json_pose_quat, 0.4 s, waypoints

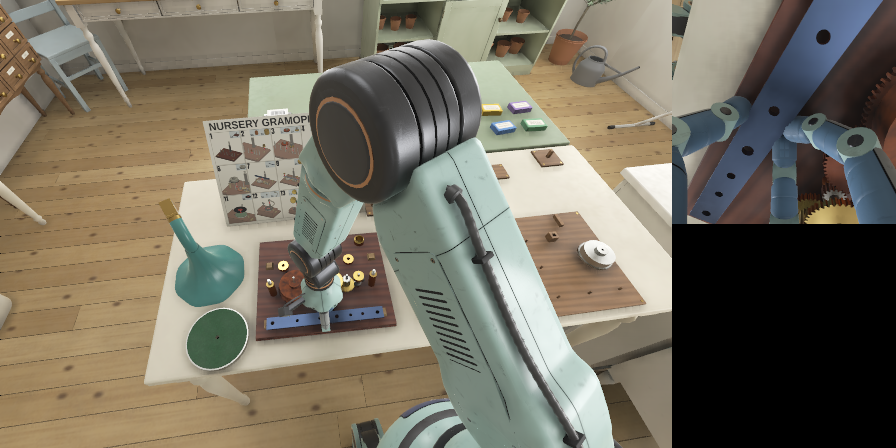R 318 188 27, -8 -3 -100, 100 -2 -8, 18, tips 0 -34 148, 6 5 145, -7 5 146. Base. Head -8 54. Camera 43 200 759, 58 -8 -81, -14 -99 0
{"arm": {"position": [0.318, 0.188, 0.027], "rotation": [0.017, -0.713, -0.700, 0.039], "gripper": 0.018, "thumb": [0.000, -0.034, 0.148], "index": [0.006, 0.005, 0.145], "middle": [-0.007, 0.005, 0.146]}, "base": [0.000, 0.000, 0.000], "head": [-0.142, 0.943]}

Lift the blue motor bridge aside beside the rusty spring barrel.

{"arm": {"position": [0.317, 0.188, 0.027], "gripper": 0.037, "thumb": [0.000, -0.050, 0.148], "index": [0.012, 0.006, 0.145], "middle": [-0.013, 0.007, 0.146]}, "head": [-0.144, 0.943]}
